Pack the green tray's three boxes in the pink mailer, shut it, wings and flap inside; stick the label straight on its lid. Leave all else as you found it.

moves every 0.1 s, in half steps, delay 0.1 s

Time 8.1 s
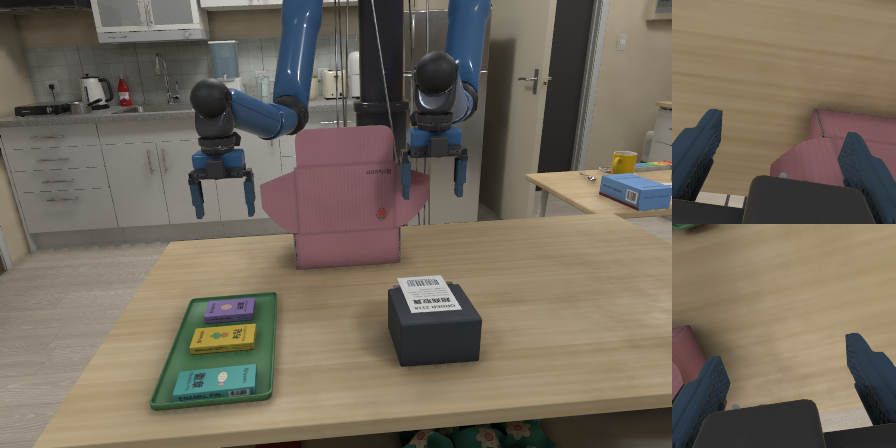C521 R441581472500600500400500497094e468541545 L546574468500600500400500497094e573537540

hold
R500496490498498500500
R502490474494492499500
R502482453490486498500
R502474433486480499500
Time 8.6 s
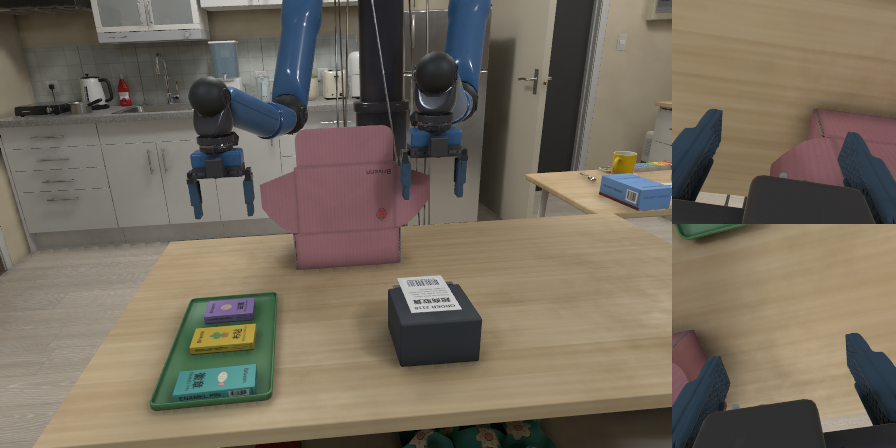C521 R441580468501600497400501493094e468541543 L546574468500600500400500497094e573537540

R505470421482478498500
R505468419482476496500
R503472431484480497500
R503478449488486499500
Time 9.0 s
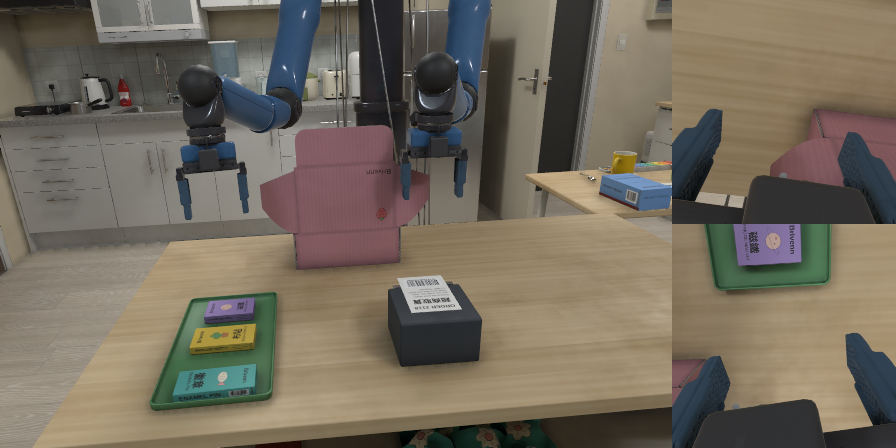C521 R442574451504599485403501476094e466535534 L546574468500600500400500497094e573537540

R502488472492492500500
R500494490
hold
hold
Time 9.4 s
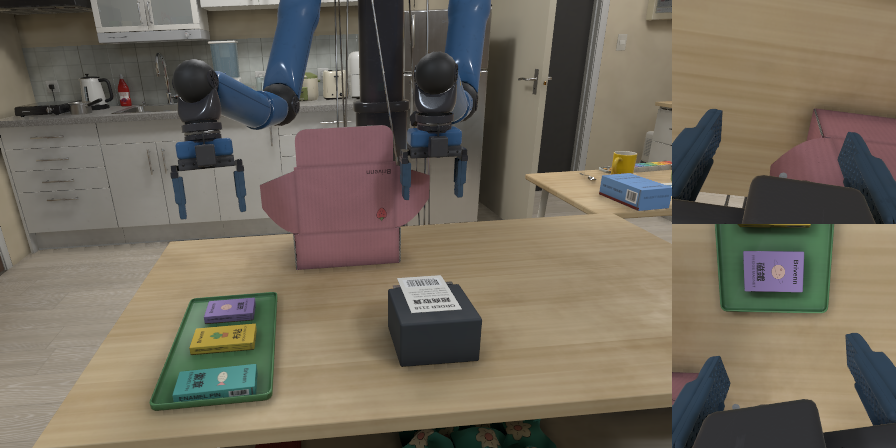C521 R442571445505598481404500471094e465533530 L546574468500600500400500497094e573537540

R498500502500500500472 L502498500
R493498503500506500500 L516498500498500500500
R487496505500514500500 L535500499496500501500
R476494507500524500500 L559500501495500503500
R469492510500530500500 L576500500493500503500
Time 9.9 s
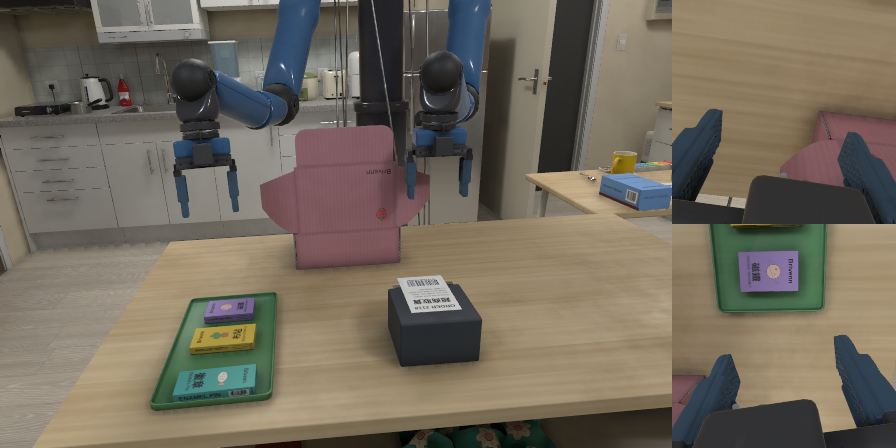C521 R440571446504598481403500476070e464533530 L549574467500600498400500497094e575538541

R467492511500534502500 L586500498491500502500
R464492513500536502500 L590500499491502504500
R463492512498534502500 L588500499491502504500
R463492510498534502500 L580500499491500502500
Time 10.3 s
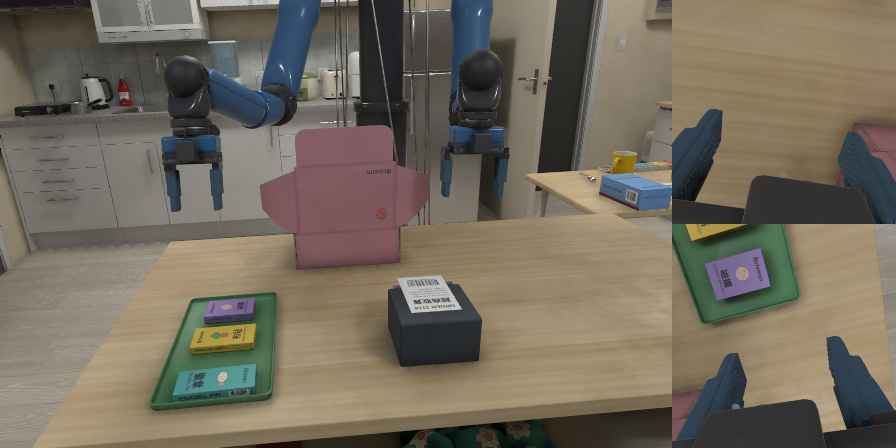C521 R433570448499598480400499501066e462533531 L568574467497600493400496498094e583541546

R463492510500536500500 L562498499494500501500
R463490512500536500500 L543500499496500499500
R463492512500536502500 L523500499
R463492512500536502500
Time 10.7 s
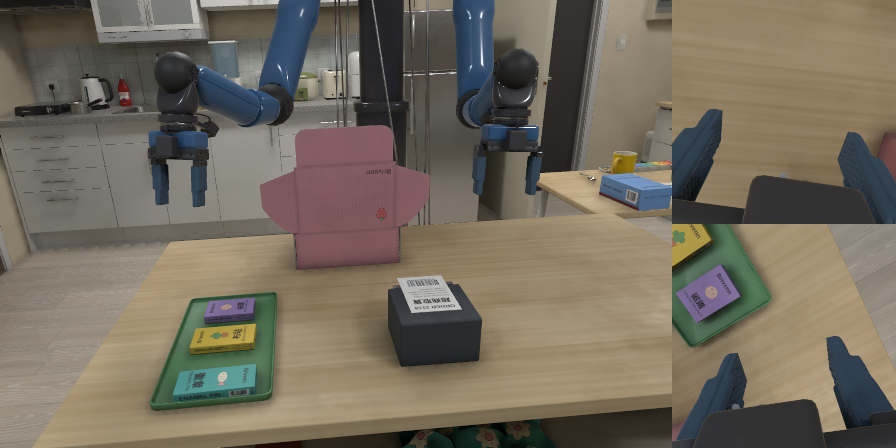C521 R425568451493598480404499528066e460533532 L582574467495599488400495498094e588543550

R463492512500534502500
R463492512500534502500
R464492513500536500500
R464492513500536500500
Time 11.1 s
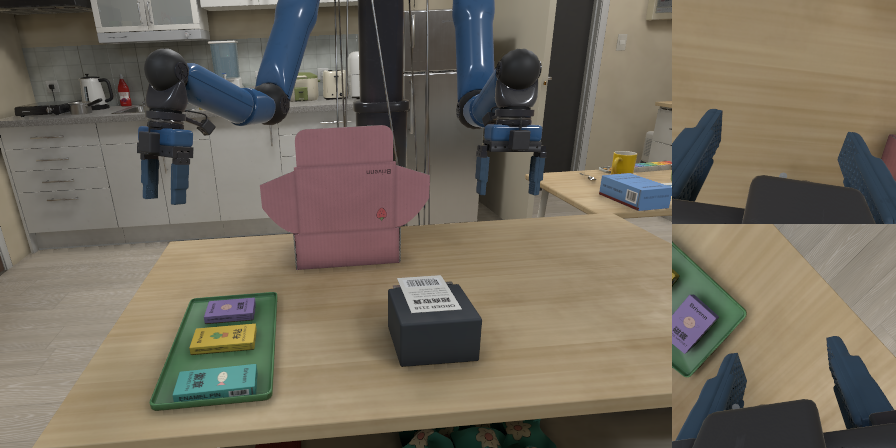C521 R416566453487598483415498553066e458532532 L582574467496599487400495498094e588543550

R463492512500534502500
R464492513500534502500
R464490513500536502500
R464490513500536502500
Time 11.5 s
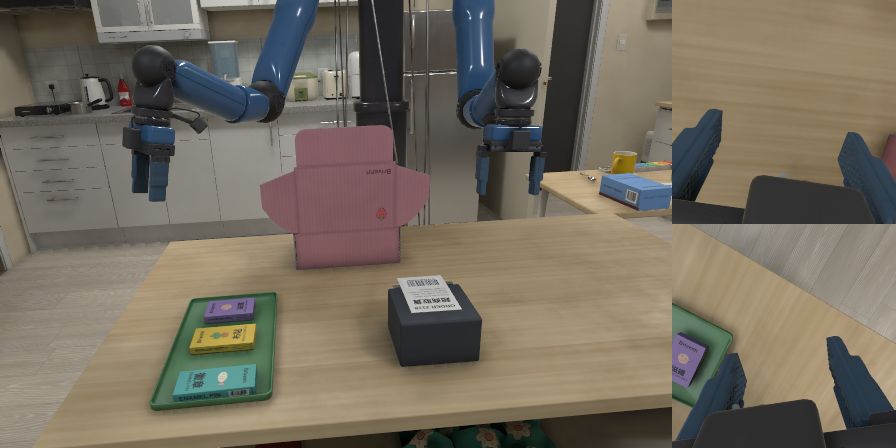C521 R408565456482597487433498574066e455531531 L583574467496599487400495498094e588543550

R464492513500534500500
R464492513500534500500
R464492515500536502500
R464490515498536502500
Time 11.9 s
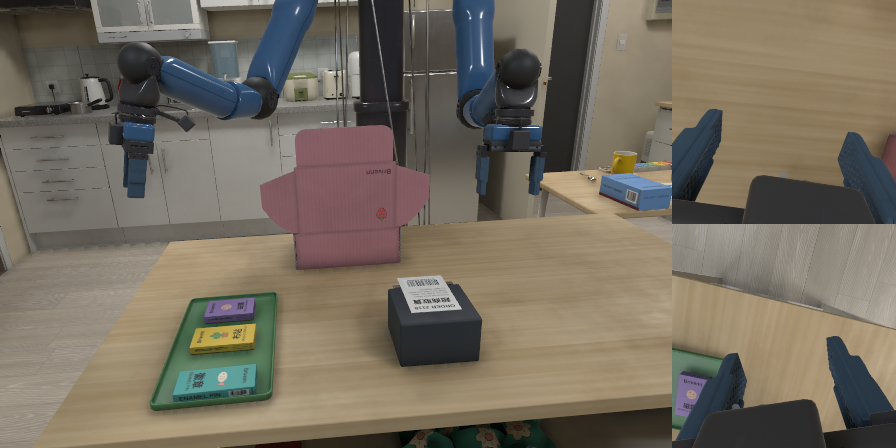C521 R400563459479597492455498589066e452528529 L583574467496599487400495498094e588543550

R464492513498536502500
R464492513500536502500
R464490513500534502500
R466492513500534500500
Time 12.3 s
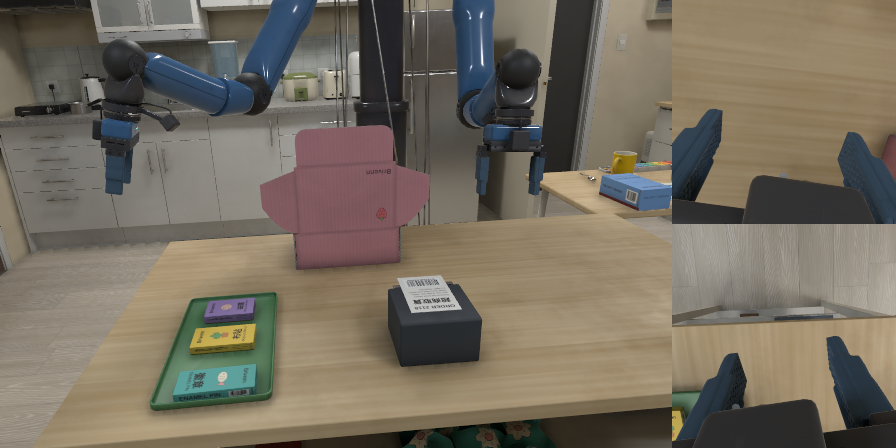C521 R392561461476597497482498598066e448525528 L582574467496599487400495498094e588543550

R464492515500536500500
R466492515500536502500
R466490513500534502500
R466490513500534502500
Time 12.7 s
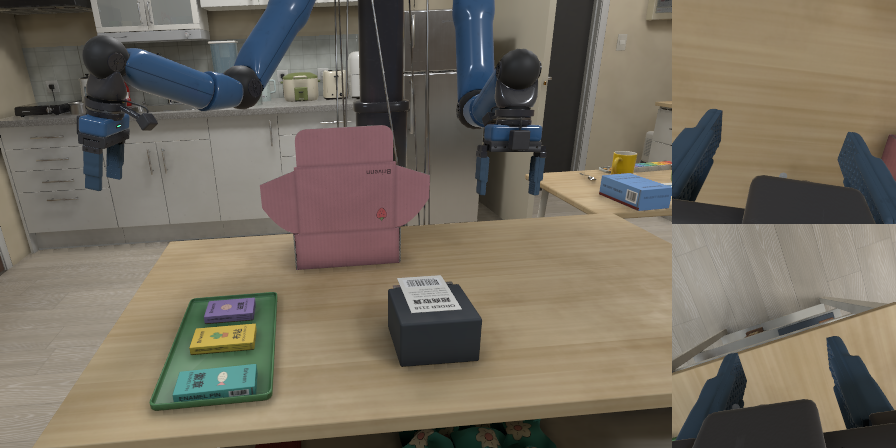C521 R384559465476597505512498599066e443520525 L582574467496599487400495498094e588543550

R466490513500536502500
R466492513500536500500
R466492513498534500500
R466490513498534502500
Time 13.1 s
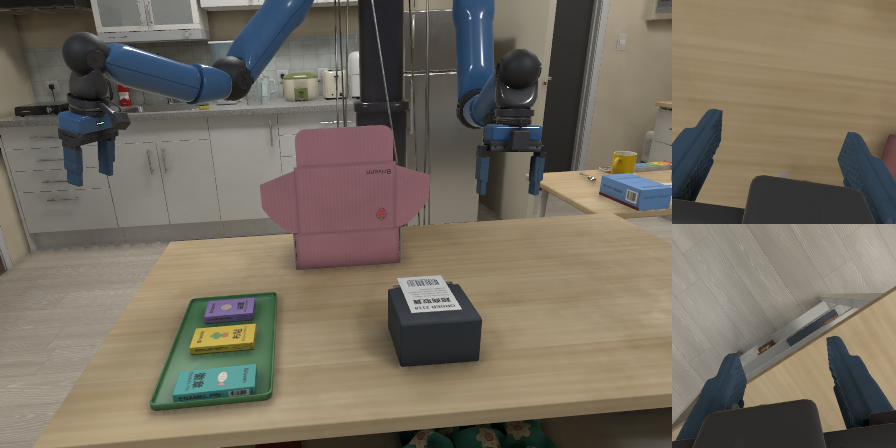C521 R377558467477597510536498593066e438516523 L583574467496599487400495498094e588543550

R466490513500536502500
R466492515500536502500
R466492513500534502500
R469492512500532502500
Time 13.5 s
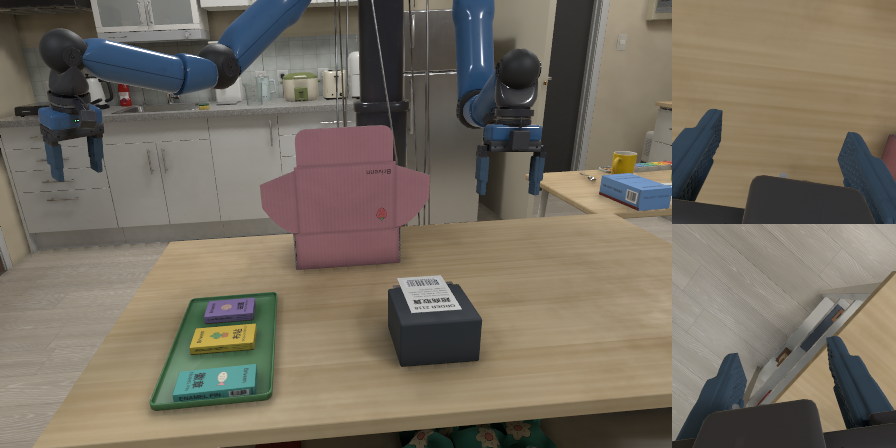C521 R369556470480597516560500580066e433509521 L582574467496599487400495498094e588543550

R476492509500524500500
R484494507500516500500
R493496503500510502500
R498498502
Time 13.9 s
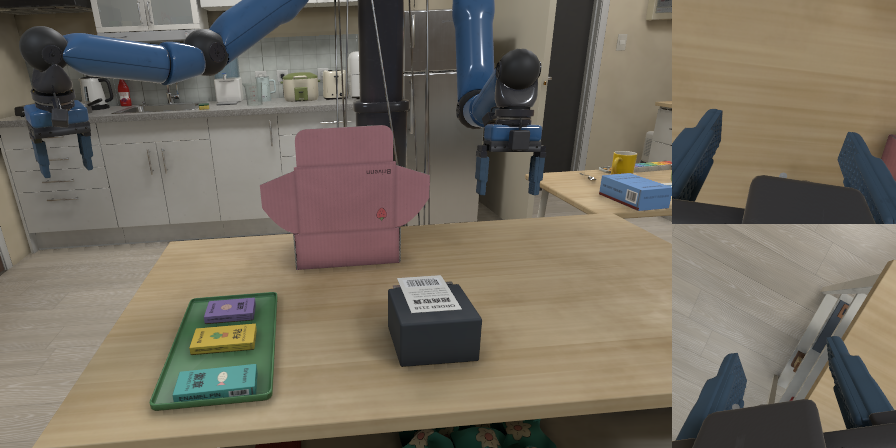C521 R364555472483597519574500567066e428502520 L582574467496599487400495498094e588543550

hold
hold
B499498503
B497494511
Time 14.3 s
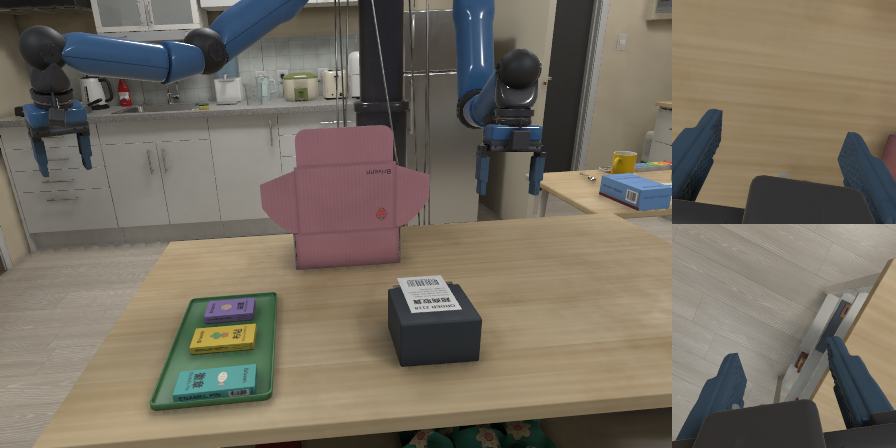C521 R363554472482596519575501566066e428501520 L583574467496599488400495498094e588543550

B494487522
B491480533
B489474544
B487468553
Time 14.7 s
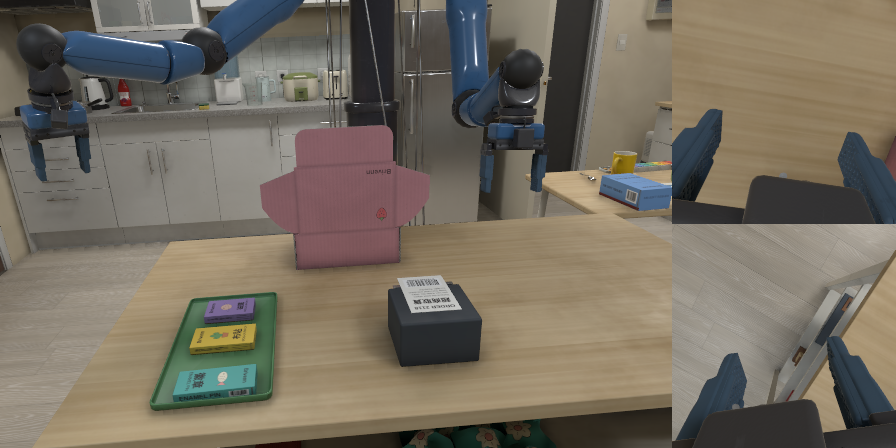C521 R368554461481596518569501572066e428501515 L587574474496599487401495490094e586543555

B485464560
B484461566
B484459569
B484457571
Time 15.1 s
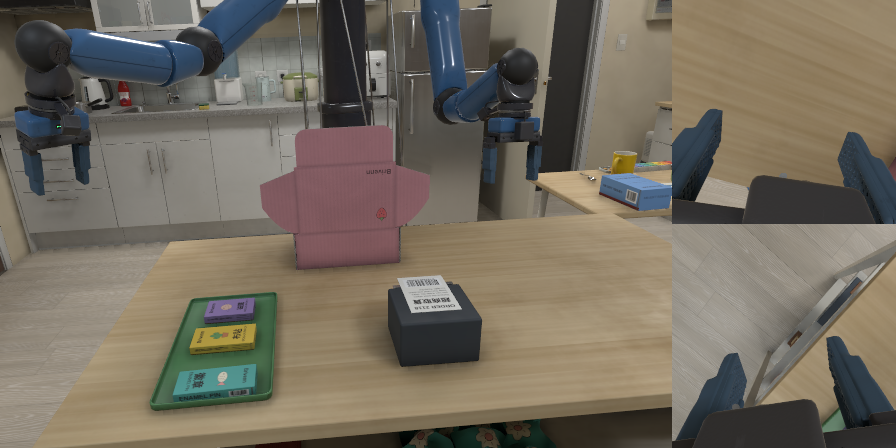C521 R380554438478596514555501584066e429501503 L593574492499599487404495471094e577543571

B484457571
B484459569
B485462563
B486466558
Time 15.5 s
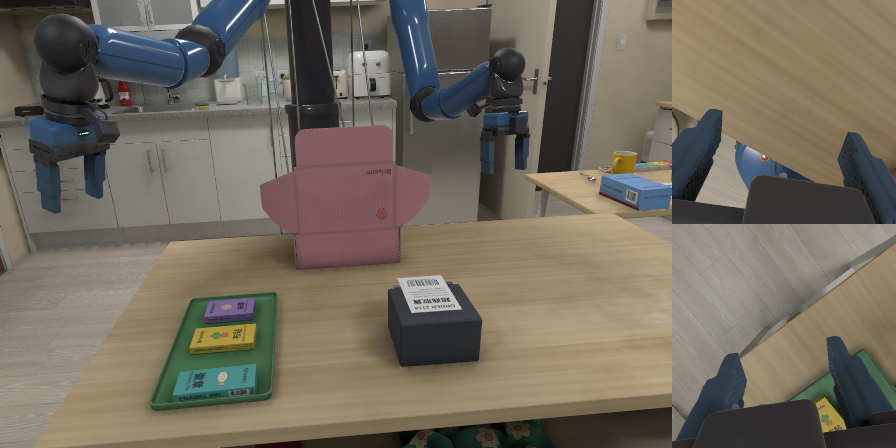C521 R399555414475596509535500594066e433501488 L595574512502599487413495452094e564543586

B488471550
B490477540
L504500501 B492483529
B495490518
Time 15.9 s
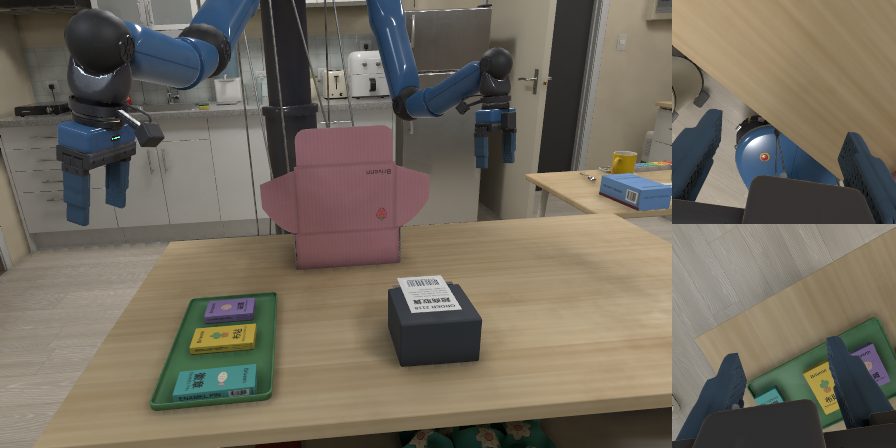C521 R416555401474596505521500598066e439501477 L595574527504599487421495439094e550543597

hold
B500499502
B499499502
B499498503
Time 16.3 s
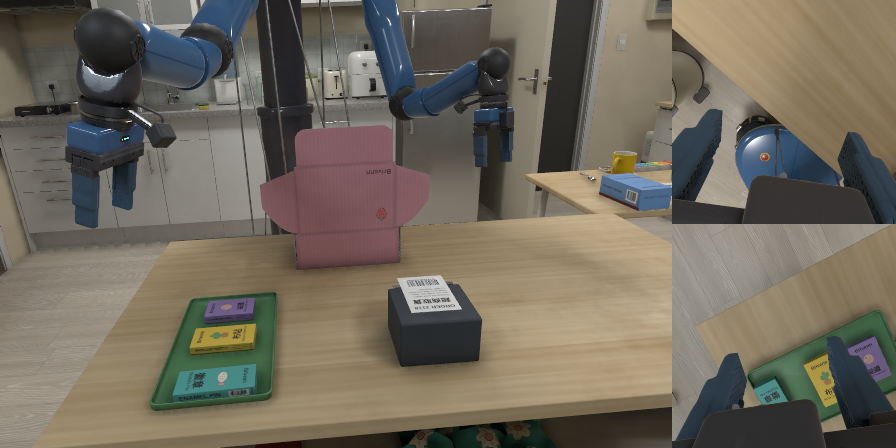C521 R418554399474596505520500598066e440501476 L595574529504599487422495438094e549543597

B499497504
R498500502500500498500 B498496506
B497495508
B497495509
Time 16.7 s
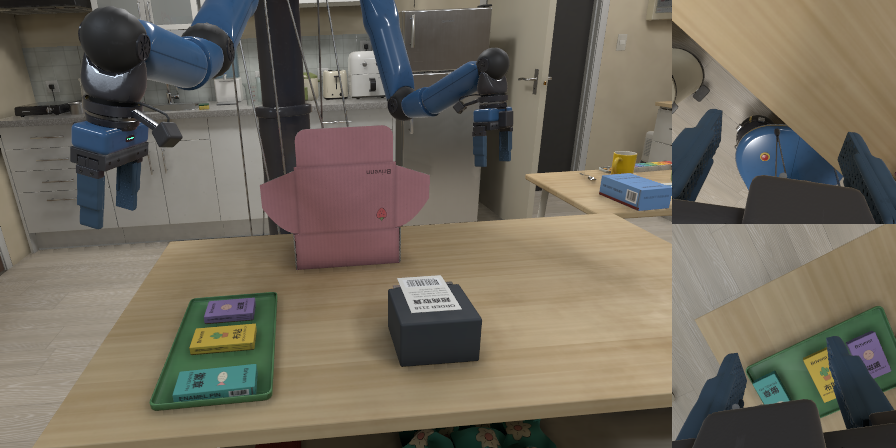C521 R420555398475597504518500598066e440501476 L595574530504599488423495437094e548543598

B498494510
B497493511
R500500498 B497493512
B497493513
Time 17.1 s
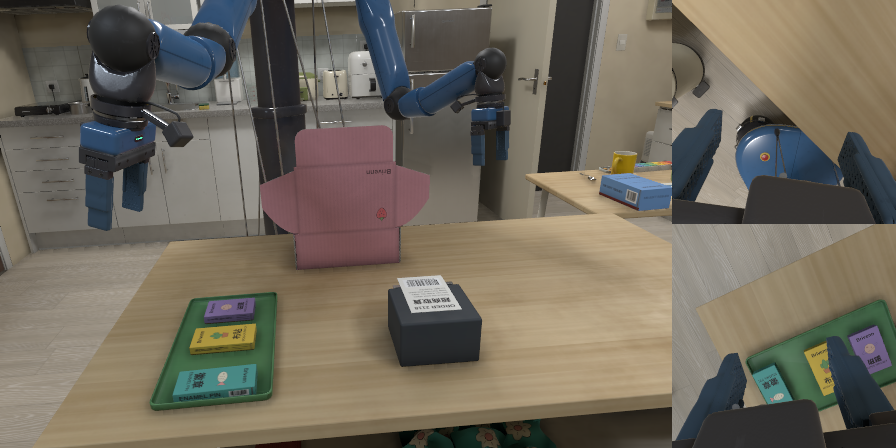C521 R424554396474597504515500599066e441501474 L594574533505599488425495434094e546543599

B496492514
B496491515
L500500502498500500500 B496491515
L500500500 B496491516
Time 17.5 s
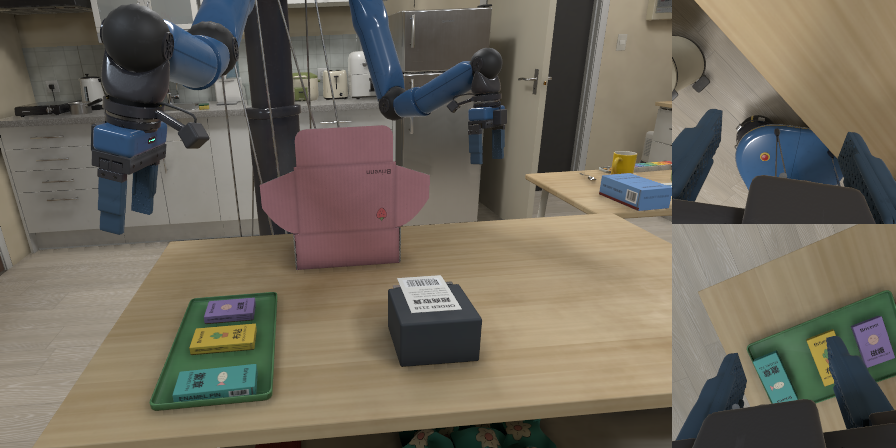C521 R429554392474597502510500599066e443501471 L593574537505599488428495431094e542543601

B495490516
B496490516
B496490517
B496491517
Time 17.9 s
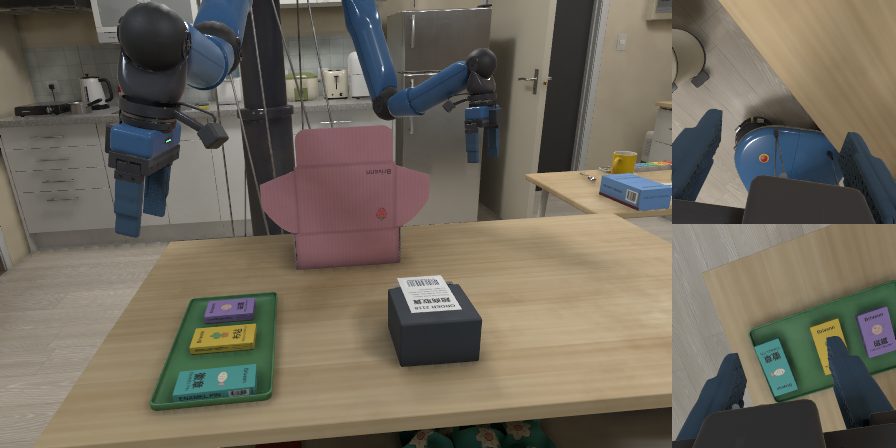C521 R435555389474597501505500600066e445501468 L592574542506599487431495427094e537543604

B495491516
B495491516
B496491516
B496491515
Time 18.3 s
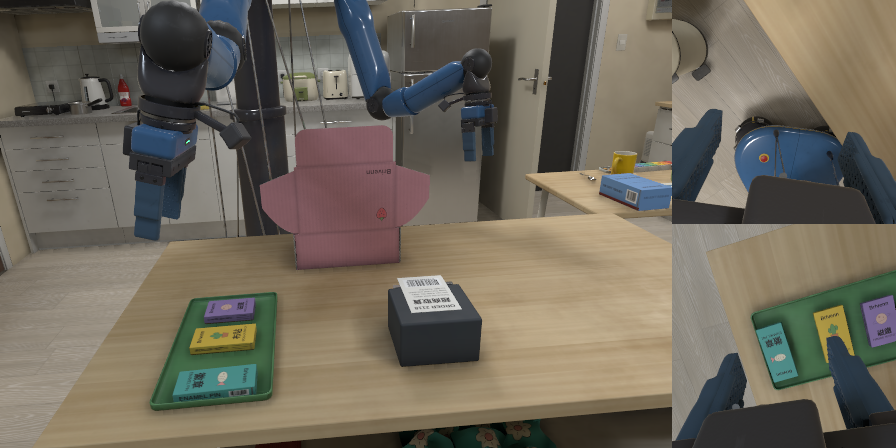C521 R442555386474597500500500600066e448501466 L591574547507599488435495424094e533543606

B496491514
B496492514
B497493513
B497493512
